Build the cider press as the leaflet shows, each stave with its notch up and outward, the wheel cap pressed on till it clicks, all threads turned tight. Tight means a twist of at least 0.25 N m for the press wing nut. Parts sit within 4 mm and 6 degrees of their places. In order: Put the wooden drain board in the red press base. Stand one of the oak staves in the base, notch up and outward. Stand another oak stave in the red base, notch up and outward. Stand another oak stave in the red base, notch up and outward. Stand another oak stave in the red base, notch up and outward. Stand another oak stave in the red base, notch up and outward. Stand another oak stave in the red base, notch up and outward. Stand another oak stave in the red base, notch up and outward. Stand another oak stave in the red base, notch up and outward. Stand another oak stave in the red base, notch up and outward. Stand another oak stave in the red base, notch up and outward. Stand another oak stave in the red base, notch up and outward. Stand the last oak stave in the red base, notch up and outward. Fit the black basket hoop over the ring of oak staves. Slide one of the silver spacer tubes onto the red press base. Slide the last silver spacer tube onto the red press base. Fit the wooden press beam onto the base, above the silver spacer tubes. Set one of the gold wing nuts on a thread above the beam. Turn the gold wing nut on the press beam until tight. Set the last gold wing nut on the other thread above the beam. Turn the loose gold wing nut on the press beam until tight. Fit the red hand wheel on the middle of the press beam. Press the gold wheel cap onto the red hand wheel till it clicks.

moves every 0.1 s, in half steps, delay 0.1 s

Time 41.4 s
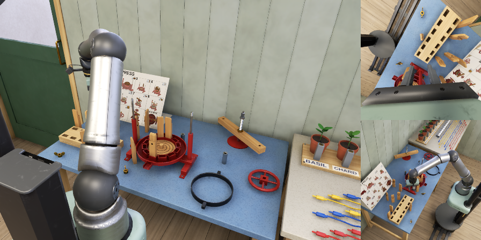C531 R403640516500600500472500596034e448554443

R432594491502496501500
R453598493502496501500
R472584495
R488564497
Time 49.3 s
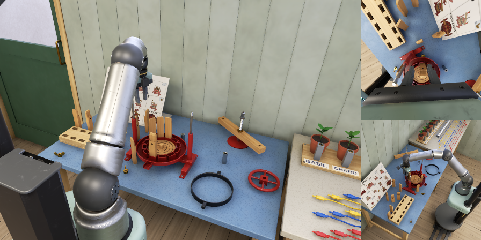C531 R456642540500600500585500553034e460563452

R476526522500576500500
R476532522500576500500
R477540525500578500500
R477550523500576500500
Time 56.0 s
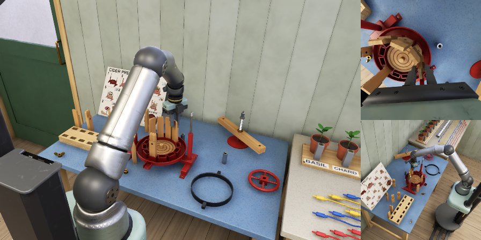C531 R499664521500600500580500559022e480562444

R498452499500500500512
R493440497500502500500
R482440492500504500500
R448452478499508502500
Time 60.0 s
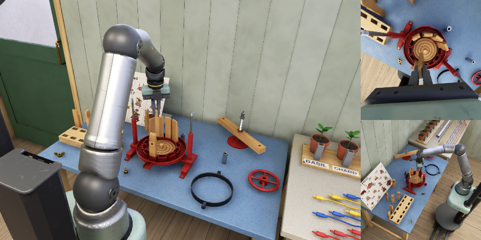C531 R488642508500600500598500518009e467545428

R597540521500512500500
R579548518500510500500
R546550510501508498500
R518544503
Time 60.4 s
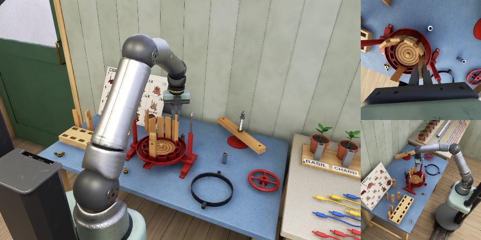C531 R502652512500600499599501511009e476552435

R503528499
R500512500
hold
R500500500
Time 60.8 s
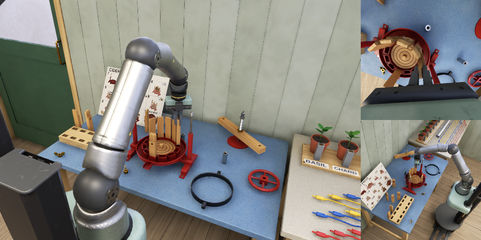C531 R502656512500600500599500511009e476553437

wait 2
R501504498
R501508498
R501512498
R500514500
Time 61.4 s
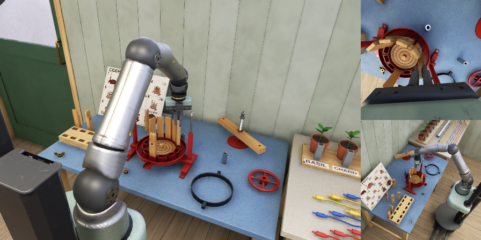C531 R502657511500600500599500511009e476554437

R500516500
R500518500
R500524500
R500526500
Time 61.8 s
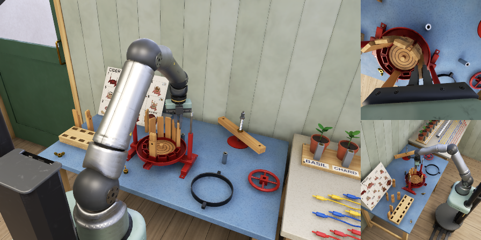C531 R502661511500600500599500511009e477555439

R500518500
hold
hold
R500500500500500500513
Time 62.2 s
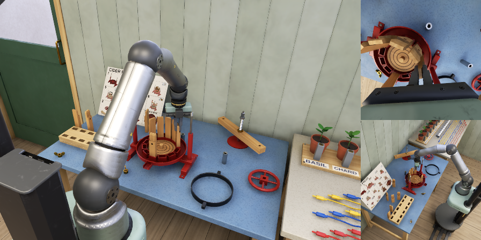C531 R502664511500600500599500511009e478556439

hold
hold
hold
R500486500
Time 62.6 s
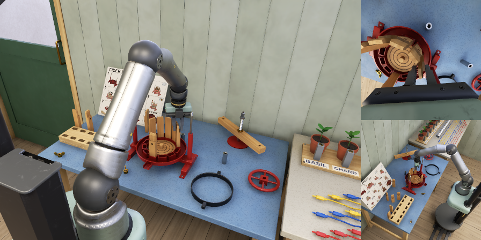C531 R502664511500600500599500511022e478556439

R499462502
R488434512500500500512
R472414530
R452414552500502500500
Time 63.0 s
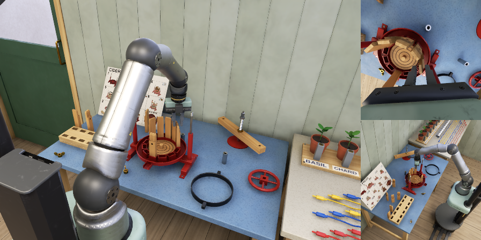C531 R500653513500600500599500511022e474553437

R431432567
R415456575500504500500
R403476577500504500500
R396492573500504500500
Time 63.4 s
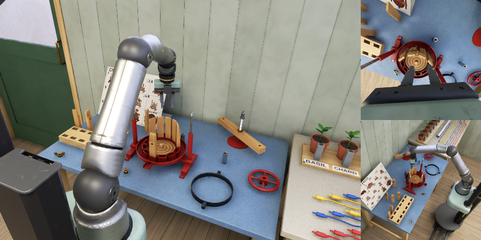C531 R481639530500600500600500508034e467557444

R392504566500504500500
R390514556500504500500
R386522550500504500500
R385530543502504501500
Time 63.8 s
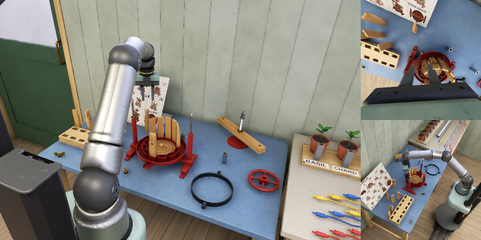C531 R460641542500600500600500505034e456566454

R384538534
R388546525500502500500
R391556517500504500500
R407562511
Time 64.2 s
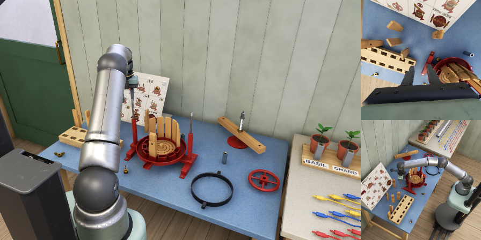C531 R431652548500600500600500502034e444575461

R430564506502502501500
R457558504
R482544501
R498528499
